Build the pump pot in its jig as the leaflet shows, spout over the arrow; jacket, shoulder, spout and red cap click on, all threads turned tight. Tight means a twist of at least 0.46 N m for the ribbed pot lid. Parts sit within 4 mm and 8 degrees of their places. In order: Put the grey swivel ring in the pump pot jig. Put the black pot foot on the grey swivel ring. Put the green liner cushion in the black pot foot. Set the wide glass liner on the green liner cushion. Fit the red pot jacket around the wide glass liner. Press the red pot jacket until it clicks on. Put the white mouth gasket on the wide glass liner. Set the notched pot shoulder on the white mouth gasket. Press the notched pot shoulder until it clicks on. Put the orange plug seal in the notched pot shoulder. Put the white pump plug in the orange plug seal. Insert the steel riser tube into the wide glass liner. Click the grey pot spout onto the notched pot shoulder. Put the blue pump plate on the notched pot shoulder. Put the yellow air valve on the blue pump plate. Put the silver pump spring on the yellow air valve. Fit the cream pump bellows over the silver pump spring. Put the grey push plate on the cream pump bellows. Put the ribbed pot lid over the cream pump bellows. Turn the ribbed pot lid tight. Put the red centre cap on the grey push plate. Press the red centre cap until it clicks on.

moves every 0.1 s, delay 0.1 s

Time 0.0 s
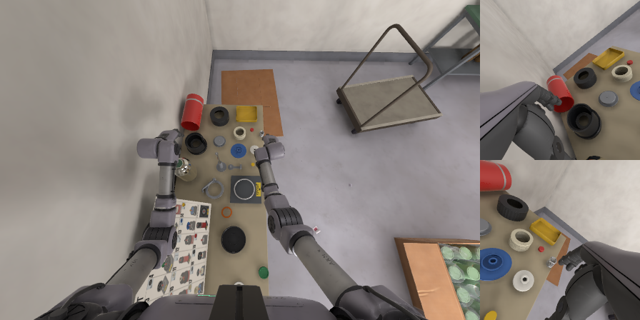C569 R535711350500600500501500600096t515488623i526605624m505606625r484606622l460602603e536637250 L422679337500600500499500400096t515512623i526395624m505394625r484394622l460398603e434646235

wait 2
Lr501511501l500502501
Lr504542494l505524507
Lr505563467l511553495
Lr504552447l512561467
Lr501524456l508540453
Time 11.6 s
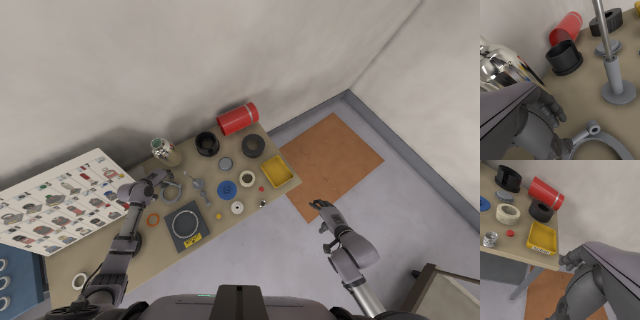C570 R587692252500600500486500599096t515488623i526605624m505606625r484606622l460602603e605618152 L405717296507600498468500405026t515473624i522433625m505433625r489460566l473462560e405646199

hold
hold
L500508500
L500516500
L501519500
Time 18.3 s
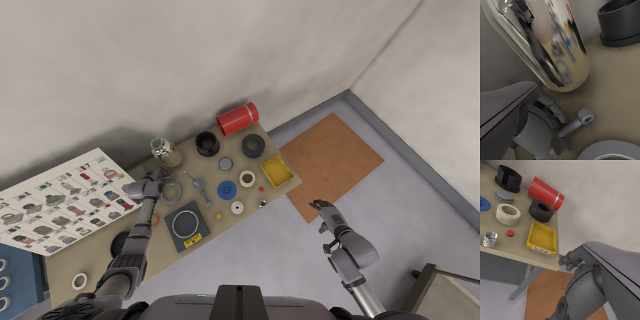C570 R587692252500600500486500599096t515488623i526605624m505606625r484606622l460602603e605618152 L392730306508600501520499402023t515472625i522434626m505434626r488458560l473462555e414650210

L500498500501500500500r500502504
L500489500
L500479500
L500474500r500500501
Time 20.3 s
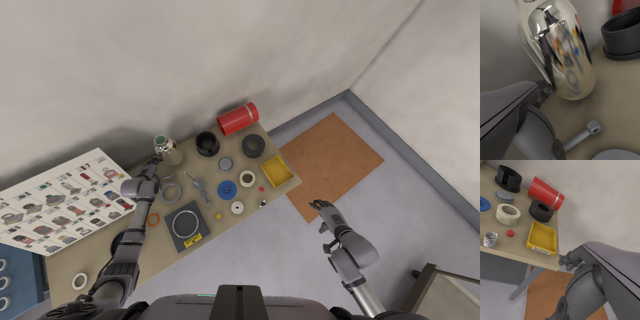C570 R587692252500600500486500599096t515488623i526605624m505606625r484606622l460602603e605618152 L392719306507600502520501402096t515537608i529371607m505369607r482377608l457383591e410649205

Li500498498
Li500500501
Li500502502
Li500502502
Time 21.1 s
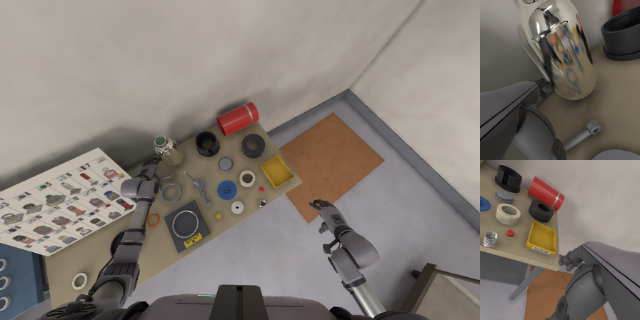C570 R587692252500600500486500599096t515488623i526605624m505606625r484606622l460602603e605618152 L392719306507600502520501402096t515537607i529369605m505366605r481367602l455375582e410649205

hold
hold
L503493495500494500500t500499501i500501501m500502502r500503502l500502503
L506485490499487500500t500495503i499504504m500505505r501506505l501505506
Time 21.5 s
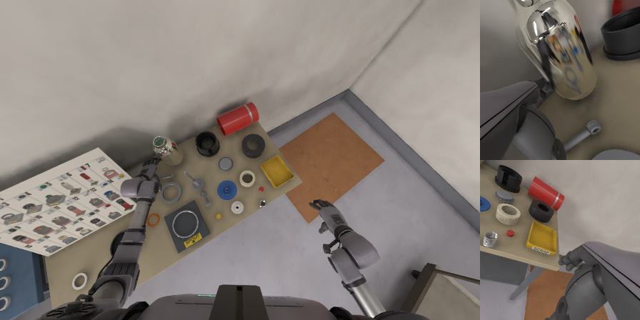C570 R587692252500600500486500599096t515488623i526605624m505606625r484606622l460602603e605618152 L392719306507600502520500402096t515537607i529369605m505366605r481367602l455375582e410649205

L510477483499480501500i499508508m500509508r501509508
L511471479499475502500t500495504i499505505m500505505r501505504l501504505
L512467477499472502500t499496505i499505504m500506504r501505504l501503503
L512469478499472502500i500501501m500501500r500503503l501504504
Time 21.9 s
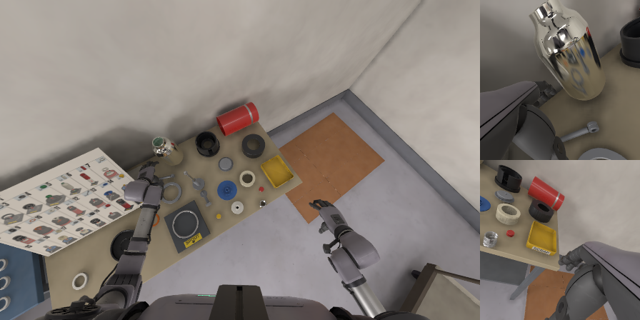C570 R587692252500600500486500599096t515488623i526605624m505606625r484606622l460602603e605618152 L395710299505600503546500411096t515532610i528375611m505374612r482375609l456380588e414650196

L512478479499471502500t500495502i500504502m500502501
L511492481498472502500t500499501i500502502m500502502r500501501l500501501
L510509483498472502500t500497501i500502501m500501501l500500501
L509524485498472502500t500495503i500502501m500501500
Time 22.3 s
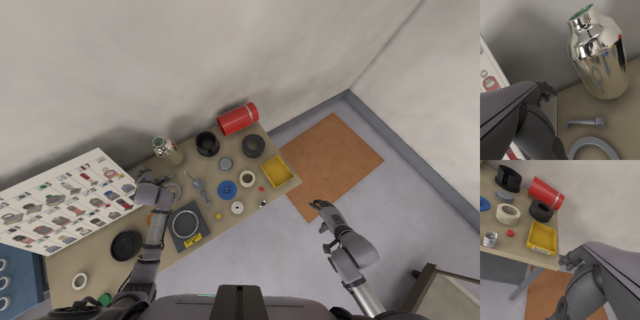C570 R587692251500600500486500599096t515488623i526605624m505606625r484606622l460602603e605618152 L400700290501600503578501438096t515528614i528378613m505376613r482377611l457384592e426653192

L508535488498474502500t500501500i500501500m500500501
L507539491499478501500t500499501i500502501m500501501
L504534495499487501500t500496502i500503502m500502501
L501527497t500503499i500499500m500501501
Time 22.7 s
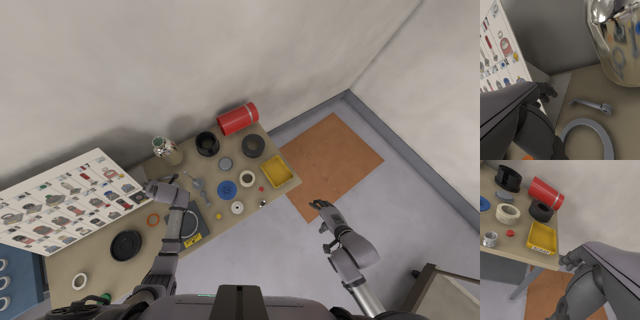C570 R587692252500600500486500599096t515488623i526605624m505606625r484606622l460602603e605618152 L403713285498600501596502471096t515526616i528380614m505377615r482378611l457383592e439655197

L500515500500499500500
hold
L500500500
hold
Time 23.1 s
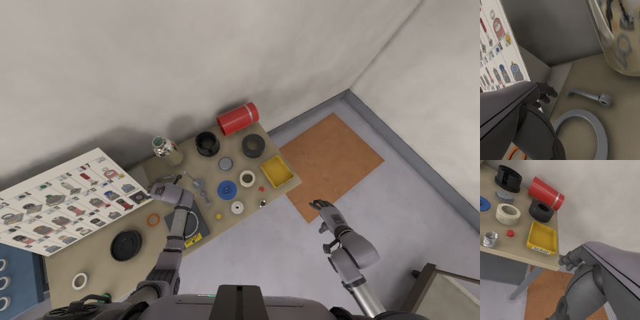C570 R587692252500600500486500599096t515488623i526605624m505606625r484606622l460602603e605618152 L403721285498600501597502476096t515528615i528379614m505378616r482378611l457383592e440656199

hold
hold
L499508500
L499516500
L499519501
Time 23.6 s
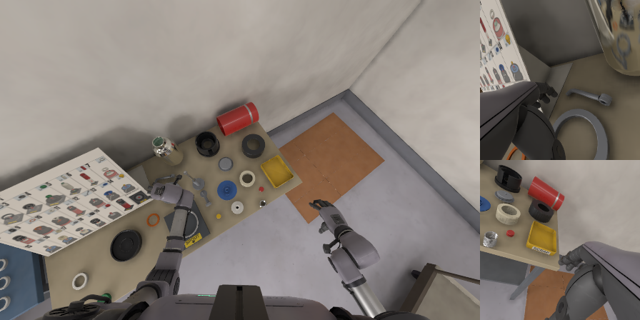C570 R587692252500600500486500599096t515488623i526605624m505606625r484606622l460602603e605618152 L403722284498600500597502475096t515529615i528379614m505378616r482377611l457383592e440656199

L500519501
L500517500
L500515500
L500508500
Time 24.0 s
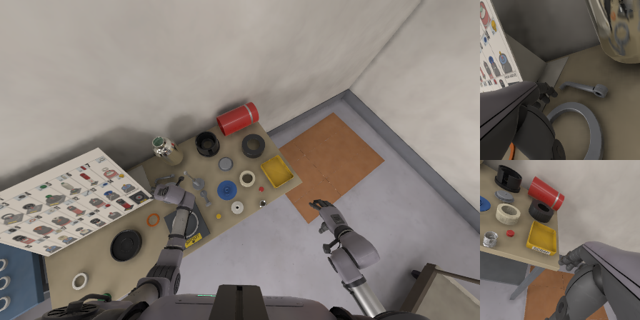C570 R587692252500600500486500599096t515488623i526605624m505606625r484606622l460602603e605618152 L403730285498600500597502475096t515529615i528379614m505378616r482377611l457383592e440656201

hold
L500500500
Lt500497501i500501501m500503501r500502501l500502502
Lt500493503i499505504m500506504r501505504l501505504
Ll501505504
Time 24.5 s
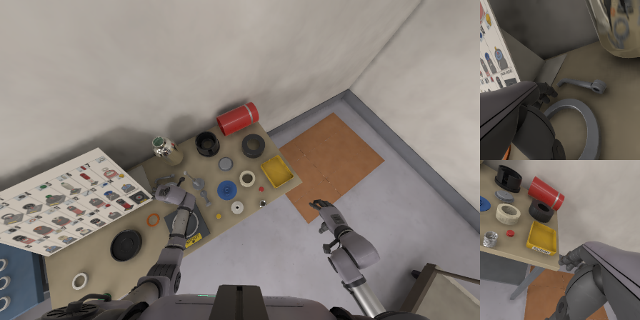C570 R587692252500600500486500599096t515488623i526605624m505606625r484606622l460602603e605618152 L403732284498600500597502475096t515529615i528379614m505378616r482378611l457384592e440656202

Lt500497502i499506504m500504504r500504503l501505504
Li499506504m500505503r501505503l501504504
Lt500501499i499506503m500506503r501505503l501504504
Lt500500499i499506503m500506503r501505503l501505503
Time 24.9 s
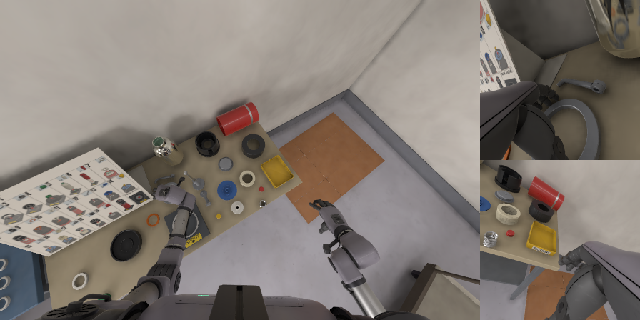C570 R587692252500600500486500599096t515488623i526605624m505606625r484606622l460602603e605618152 L403732285498600500597502475096t515523618i527385619m505385621r483383616l458390597e440656202

Lt500499499i499505503m500505503r500504503l501506504
Lt500496502m500505503r500504503l501506504
Lt500495503i500504503m500505502r500505503l501504503
Lt500499501i500502501m500501500r501506502l501504502
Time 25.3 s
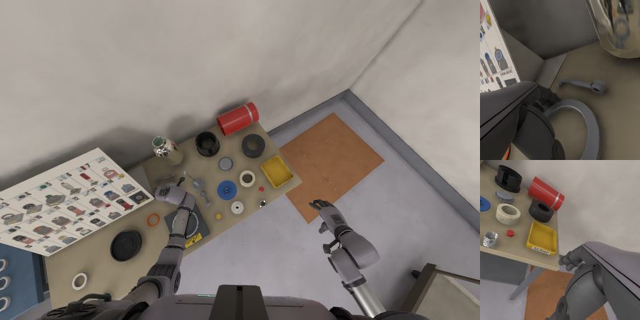C570 R587692252500600500486500599096t515488623i526605624m505606625r484606622l460602603e605618152 L403732285498600500597502475096t515522618i526391623m505391624r483389620l460396602e440656202

Lt500495502i500503501m500501500r501506501
Lt500490503i500505501m500502500
Lt500488503i500506501m500504500
Lt500490503r500503501
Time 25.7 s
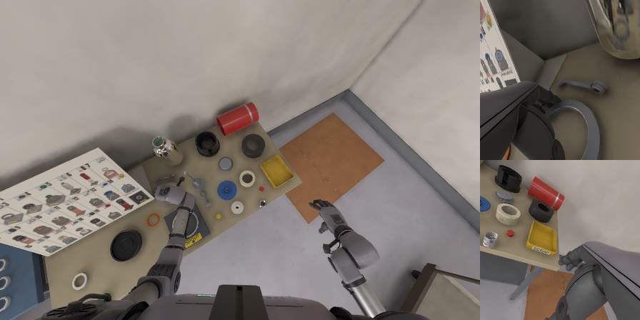C570 R587692252500600500486500599096t515488623i526605624m505606625r484606622l460602603e605618152 L403732285498600501597502475096t515521619i526392623m505391624r484396621l461400604e440656202

Lt500492502
Lm500505501
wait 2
L500496499
L500491499
L500483500
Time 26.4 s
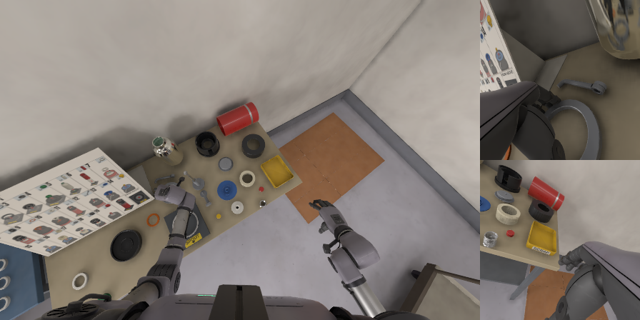C570 R587692252500600500486500599096t515488623i526605624m505606625r484606622l460602603e605618152 L403731285498600501597502475096t516520619i526392623m505391624r484396622l461400604e440656202

L500477500t498493502i500507502m500505501
L500478500
L500484500
L500492500
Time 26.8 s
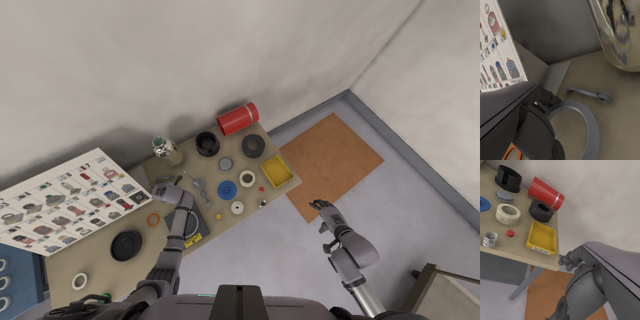C570 R587692251500600500486500599096t515488623i526605624m505606625r484606622l460602603e605618152 L403723284498600501597502475096t515520619i526392623m505391624r484396622l461400604e440656199

L500497500
hold
hold
Lt501493502 B498497504
B495489517
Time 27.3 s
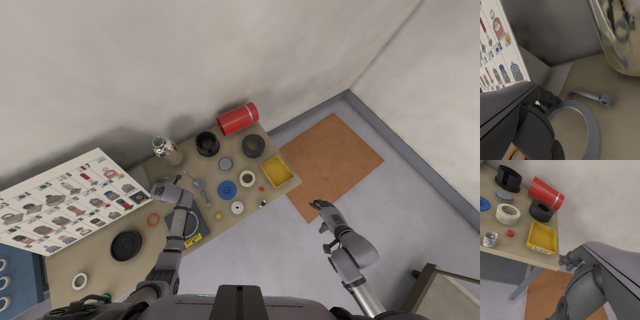C570 R587692252500600500486500599096t515488623i526605624m505606625r484606622l460602603e605618152 L403721284498600500597502475096t514520619i526392623m505391624r484396622l461400604e440656199

B490478535
B485466552
B483460560
B482457564
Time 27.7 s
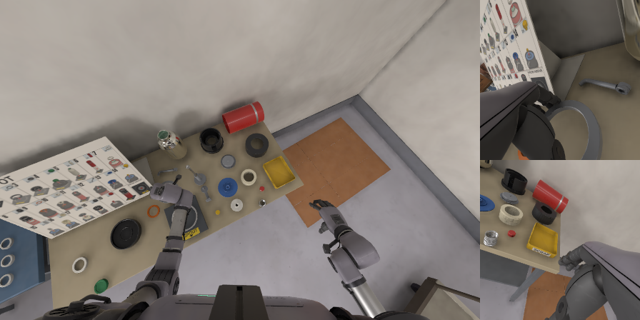C570 R585688252500600500485500599096t515488623i526605624m505606625r484606622l460602603e605615152 L401717283498600500597502477096t515520619i526392623m505391624r484396622l461400604e440652197

B483460561
B486467551
L499500501500500501500 B490478534
L498499502t499493502i500506502 B496490515
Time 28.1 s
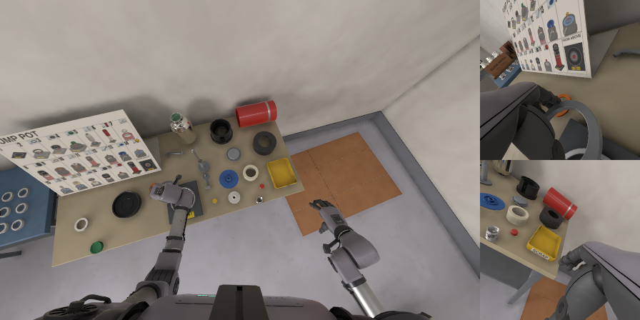C570 R586689252500600500486500599096t515488623i526605624m505606625r484606622l460602603e604615152 L402718283498600500597502476096t515520619i526393624m505391624r484396622l461400604e439653198

hold
hold
hold
hold
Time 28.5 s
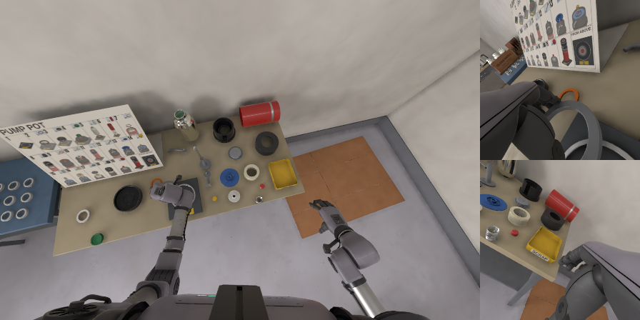C570 R586691250500600500485500599096t515488623i526605624m505606625r484606622l460602603e606618150 L403720282497600501597503476096t515520619i526392624m505391624r484396622l461400604e441655196

hold
hold
L502499499500504500500
L505499499500509500500
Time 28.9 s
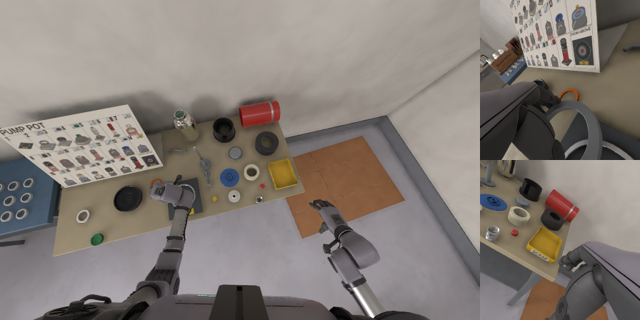C570 R587691250500600500485500599096t515488623i526605624m505606625r484606622l460602603e606618151 L403720281497600501597503476096t515520619i526392624m505391624r484396622l461400604e441655196

L507499497500514500500
L508498498500517500500
L509498497500518500500
L510498498500519500500
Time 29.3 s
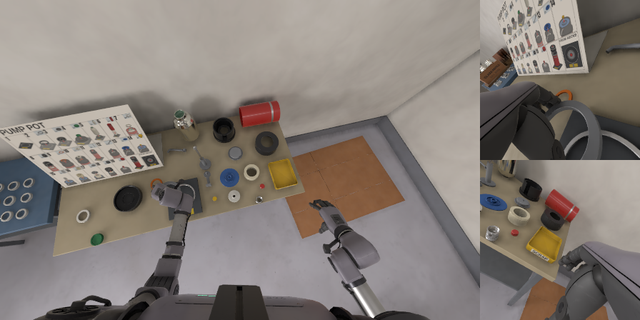C570 R587691250500600500485500599096t515488623i526605624m505606625r484606622l460602603e606618151 L405720281497600501591503459096t515520619i526392624m505391624r484396622l461400604e441655191

L510498497500519499500
L509498497500520499500
L509498497501519500500
L509498497501519500500
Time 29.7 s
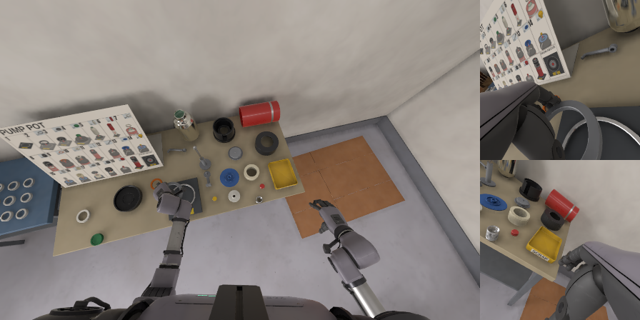C570 R587691250500600500485500599096t515488623i526605624m505606625r484606622l460602603e606618151 L410719280498600501575502434096t515520619i526392624m505391624r484396622l461400604e440653184

L510498497500519500500
L509497498500519500500i500505502
L509498497500519499500
L509498497500519499500
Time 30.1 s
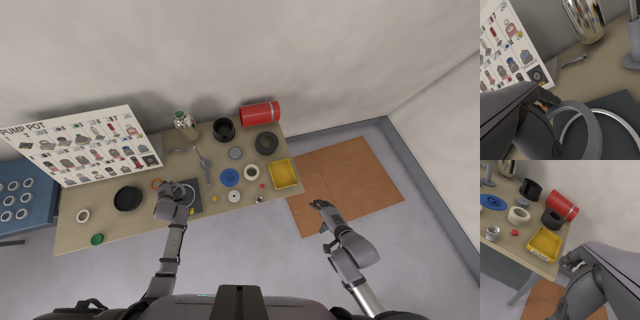C570 R587691250500600500485500599096t515488623i526605624m505606625r484606622l460602603e606618151 L414718278498600502554503416096t515520619i526392624m505391624r484396622l461400604e439652178

L509498497500519500500
L510498498500519500500i500506502m500505501
L510498498500519500500
L509499497500519500500
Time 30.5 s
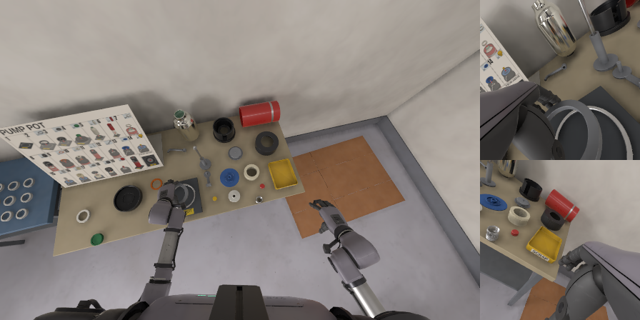C570 R587691250500600500485500599096t515488623i526605624m505606625r484606622l460602603e606618151 L418717277499600502528503404096t515520619i526392623m505391624r484396622l461400604e436650175

L508502497500518499500
L507507498500515499500
L504514499500509500500
L502519500500503500500
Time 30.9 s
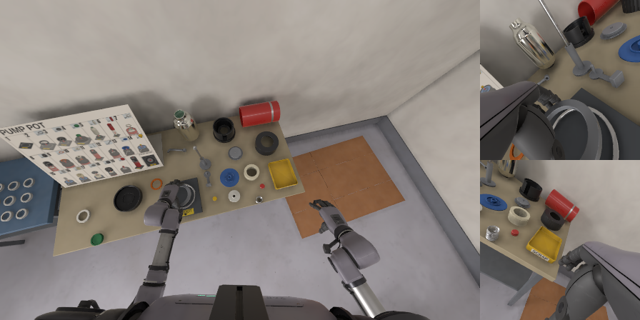C570 R587691250500600500485500599096t515488623i526605624m505606625r484606622l460602603e606618151 L422719276500600503502503400096t515520619i526392623m505391624r484396622l461400604e432649174

L501515500
Li501507502r500503501
hold
hold
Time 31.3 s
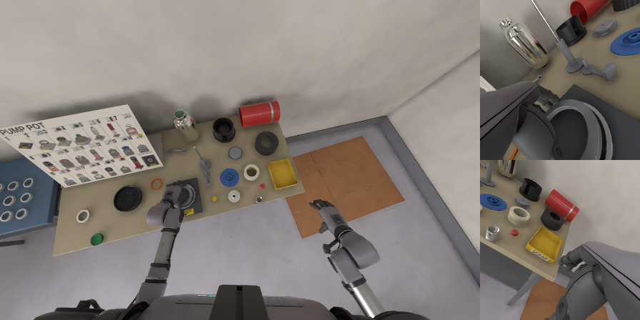C570 R587691250500600500485500599096t515488623i526605624m505606625r484606622l460602603e606618151 L422724276500600503500503400096t515520619i526392623m505391624r484396622l461400604e433650175

Li501506502r500503501
hold
Li501506502
L500503500499500500500t499494501i501507502
L501505500499500501500i501507502m500506501r500502501
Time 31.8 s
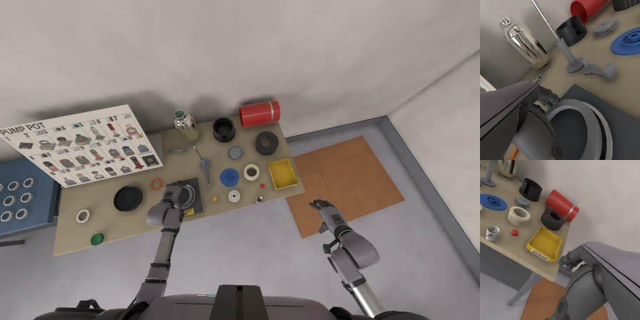C570 R587691250500600500485500599096t515488623i526605624m505606625r484606622l460602603e606618151 L422724276500600503500503400096t515520619i526392623m505391624r484396622l461400604e433650175

L501505500499500501500i501507502
L501505500i501506502
L500506500i501506502
L500506500i501506502r500502500
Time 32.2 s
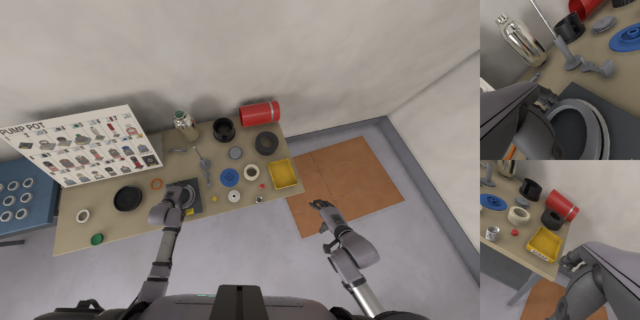C570 R587691250500600500485500599096t515488623i526605624m505606625r484606622l460602603e606618151 L422726276499600501500501400096t515520619i526392623m505391624r484396623l461400604e434651177

L500500500i501507502m500505501
Li501507502m500506501
Li501507502
Li501507502r500503501
